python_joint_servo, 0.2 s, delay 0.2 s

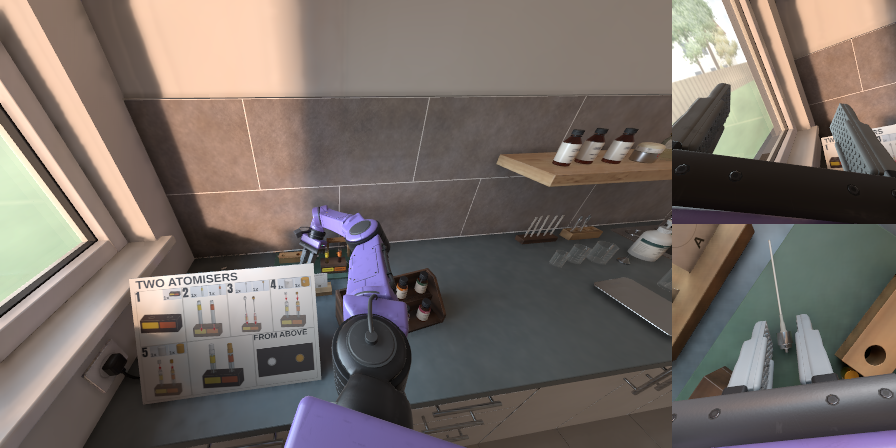R joints 87 86 64 44 108 100 -149, 361 -686 29, 20 46 -87, 91 -40 0, 25. L joints 157 91 76 138 119 24 -29, 344 143 593, 53 -82 23, -66 -56 -50, 94. Torso joints 821. Base. Head -75 33. Camera 74 -86 648, 22 -81 -54, -96 -26 0
right.servo_j([1.525, 1.507, 1.124, 0.774, 1.882, 1.751, -2.603])
right.gripper.move(0.025)
left.servo_j([2.741, 1.593, 1.330, 2.405, 2.076, 0.420, -0.514])
left.gripper.move(0.094)
torso.move(0.821)
base.move(0.000, 0.000, 0.000)
head.move(-1.304, 0.572)

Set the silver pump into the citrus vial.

right.servo_j([1.523, 1.504, 1.123, 0.770, 1.886, 1.751, -2.606])
right.gripper.move(0.008)
left.servo_j([2.741, 1.592, 1.330, 2.405, 2.076, 0.419, -0.513])
